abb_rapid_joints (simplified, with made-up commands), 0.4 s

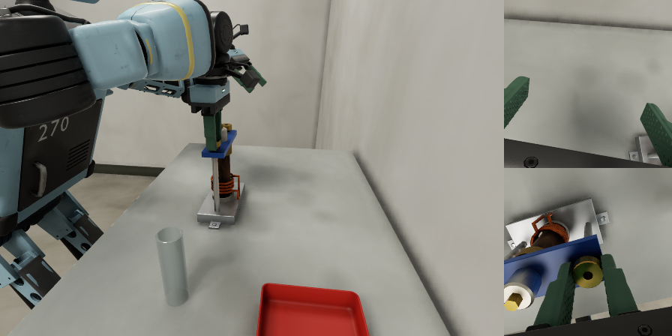R joints 122 23 -86 95 -81 96 77, 485 -68 1047, 0 0 -100, -7 -100 0, 27. L joints 81 47 -30 125 -127 95 38, 542 248 1119, 73 -17 -67, -23 -97 0, 110. Torso joints 432. Base. Camera 628 -630 1251, -10 90 -42, 99 11 1
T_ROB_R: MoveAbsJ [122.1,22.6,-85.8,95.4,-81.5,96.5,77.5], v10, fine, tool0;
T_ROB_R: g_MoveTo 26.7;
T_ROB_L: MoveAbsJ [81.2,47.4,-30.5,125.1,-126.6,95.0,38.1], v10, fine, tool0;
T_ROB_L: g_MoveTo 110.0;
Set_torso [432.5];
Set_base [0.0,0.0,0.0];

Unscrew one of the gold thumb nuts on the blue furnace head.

T_ROB_R: MoveAbsJ [120.3,22.4,-83.3,95.4,-83.2,98.4,26.3], v30, fine, tool0;
T_ROB_R: g_MoveTo 0.2;
T_ROB_L: MoveAbsJ [81.0,47.5,-30.6,125.1,-126.7,94.8,38.0], v10, fine, tool0;
Set_base [0.0,-0.1,0.0];
